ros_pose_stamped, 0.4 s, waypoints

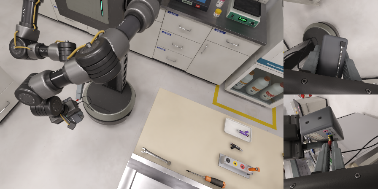R 449 103 192, 84 25 -48, -45 -15 -88, 6. L 527 128 157, -27 14 -95, 76 -57 -30, 40. Camera 704 425 907, -49 -7 -87, -37 92 13
right_pose: {position: {x: 0.4487, y: 0.1030, z: 0.1918}, orientation: {x: -0.692, y: 0.509, z: -0.310, w: 0.408}}
right_gripper: {position: 0.0063}
left_pose: {position: {x: 0.5268, y: 0.1283, z: 0.1567}, orientation: {x: -0.882, y: -0.445, z: 0.092, w: 0.124}}
left_gripper: {position: 0.0401}

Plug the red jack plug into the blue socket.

right_pose: {position: {x: 0.4552, y: 0.0984, z: 0.1902}, orientation: {x: -0.692, y: 0.509, z: -0.310, w: 0.408}}
right_gripper: {position: 0.0004}
left_pose: {position: {x: 0.5267, y: 0.1286, z: 0.1575}, orientation: {x: -0.883, y: -0.443, z: 0.094, w: 0.124}}
left_gripper: {position: 0.0302}
